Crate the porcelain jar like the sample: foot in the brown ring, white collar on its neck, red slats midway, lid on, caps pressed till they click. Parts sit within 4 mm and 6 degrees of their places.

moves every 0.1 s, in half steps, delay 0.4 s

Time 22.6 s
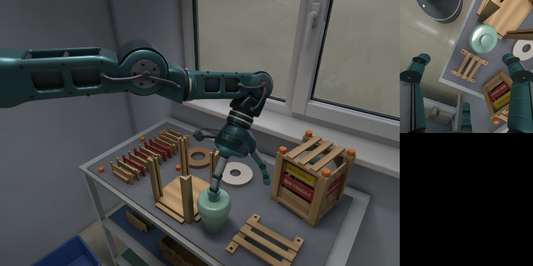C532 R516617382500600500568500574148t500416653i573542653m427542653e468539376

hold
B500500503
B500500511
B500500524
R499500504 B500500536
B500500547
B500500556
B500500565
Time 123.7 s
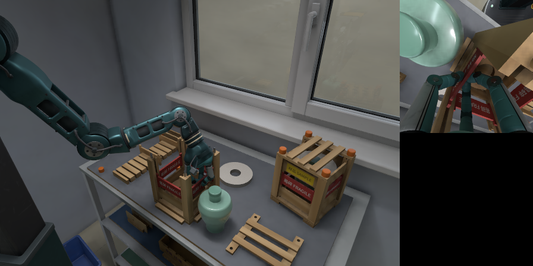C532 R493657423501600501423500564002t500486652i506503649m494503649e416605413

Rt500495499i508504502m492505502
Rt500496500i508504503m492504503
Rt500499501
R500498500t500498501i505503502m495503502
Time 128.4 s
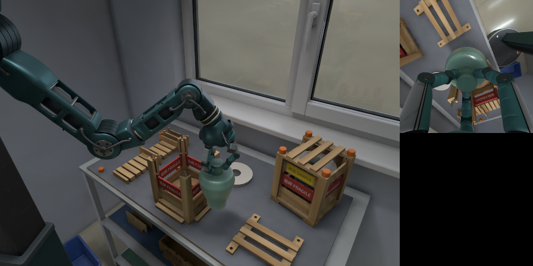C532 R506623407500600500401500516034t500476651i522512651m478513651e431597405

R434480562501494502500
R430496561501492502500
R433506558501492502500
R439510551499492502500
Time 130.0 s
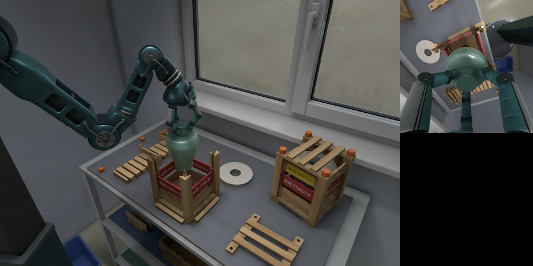C532 R479610435499600500400499505034t500476651i522512651m478513651e422601419

R500558500
R498556499501500498500
R498548499
R498538499
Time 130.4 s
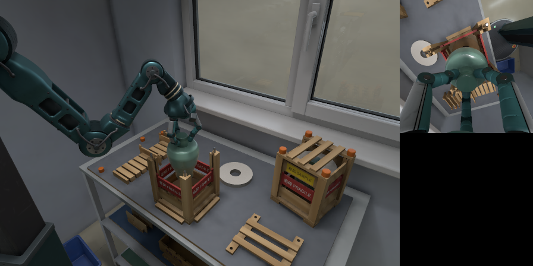C532 R479621435499600500400499505034t500476651i522512651m478513651e415605416

R498528499
R498520499
R498516499
R498516499
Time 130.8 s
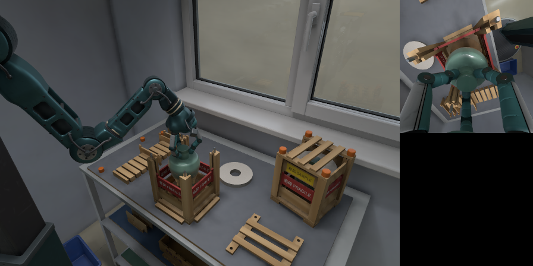C532 R479633435500600500400500505034t500476651i522512651m478513651e409608414

R500514500
R500512500
R500510500
R498508499
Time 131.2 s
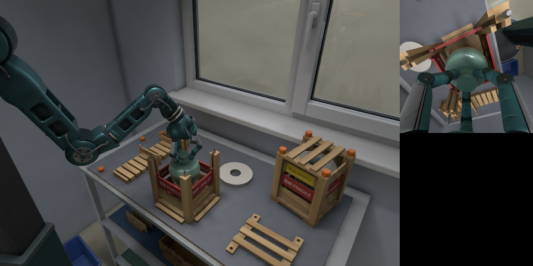C532 R479639435500600500400500505034t500476651i522512651m478513651e406609412

R498506499
R498504499
hold
hold
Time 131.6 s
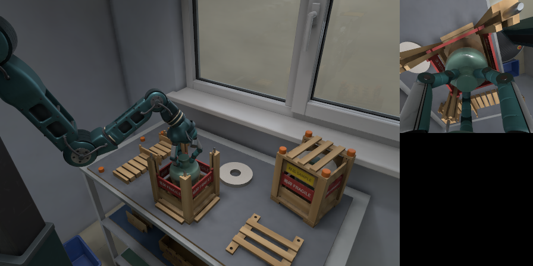C532 R479643435500600500400500505034t500476651i522512651m478513651e405610412

hold
R500498500500500500500
hold
R500498500
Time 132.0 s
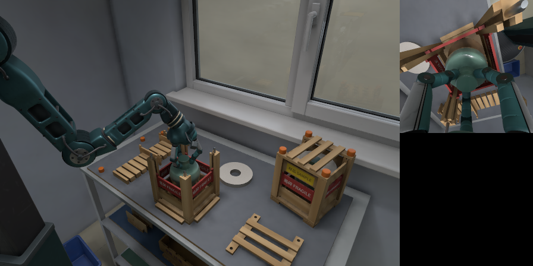C532 R479643435501600500400501505034t500476651i522512651m478513651e405610412

hold
R500496500i464480474m537478472
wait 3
R498502499t500522490i473485484m528483483
R498504499t500507498i491495497m509495497
Rt500499500i500500501m500500501
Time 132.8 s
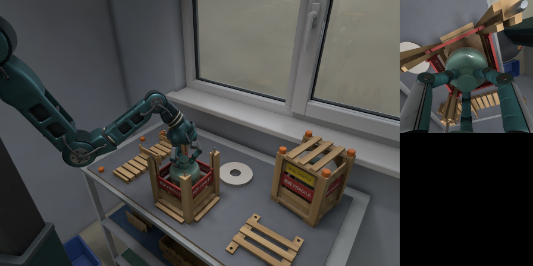C532 R479643435500600500400500505034t500476651i522512651m478513651e405610412

Rt500499500i501501500m499500500
R500504500t500499499i501501499m499501499
Rt500499499i502501499m499501499
Rt500495500i504503500m496502500
Rt500493501i506503501m495503501
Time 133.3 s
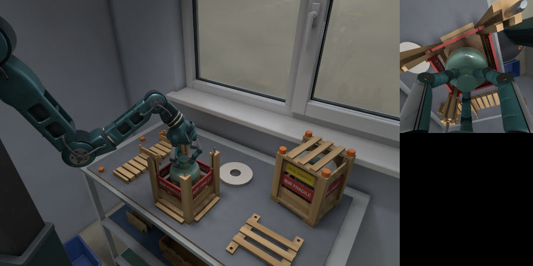C532 R479643435501600500400501505036t500474652i522513652m476514652e405610412

hold
R500498500
R500494500t500497500i503502500m497502500
R500470500t500492500i507504500m493504500
